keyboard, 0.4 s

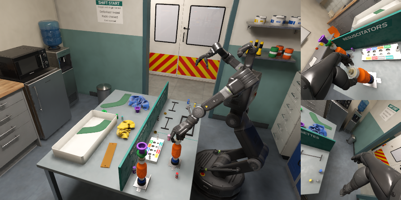R 502 617 1718, 0 100 0, -77 0 64, 96, tips 15 -12 123, 21 106 124, 4 106 125, -13 107 122, -28 104 102. L 192 801 901, -1 100 0, 96 1 29, 39, tips 14 -19 124, 25 -73 125, 4 -73 125, -10 -43 56, -22 -42 51. Base. Camera 1009, 1 50 86, 100 -3 0

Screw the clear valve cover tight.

R> s1 L> r1 s1 e14 x15
